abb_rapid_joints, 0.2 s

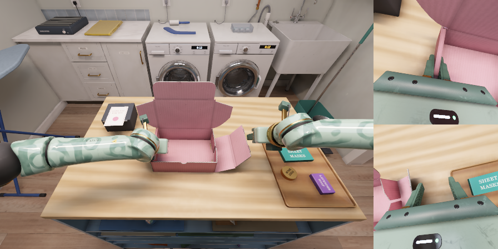R joints 94 57 -116 120 56 -69 104, 497 -264 94, 58 -2 -82, -2 -100 1, 62. L joints 66 33 -92 108 53 -92 110, 500 118 38, 58 1 -82, -2 -100 -3, 9. Torso joints 378. Base. Head 0 47. Camera 132 -1 554, 68 0 -73, 0 -100 0
T_ROB_R: MoveAbsJ [94.2,57.0,-115.9,120.1,55.8,-69.3,104.2], vmax, fine, tool0;
T_ROB_R: g_MoveTo 61.9;
T_ROB_L: MoveAbsJ [66.3,33.1,-91.6,108.5,53.0,-91.6,110.1], vmax, fine, tool0;
T_ROB_L: g_MoveTo 9.4;
Set_torso [377.7];
Set_base [0.0,0.0,0.0];
Set_head [-0.1,47.0];

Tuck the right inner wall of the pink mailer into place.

T_ROB_R: MoveAbsJ [96.5,51.4,-115.7,121.2,59.7,-74.6,110.0], vmax, fine, tool0;
T_ROB_L: MoveAbsJ [66.6,32.3,-91.8,107.7,53.9,-93.1,110.1], vmax, fine, tool0;
T_ROB_L: g_MoveTo 6.8;
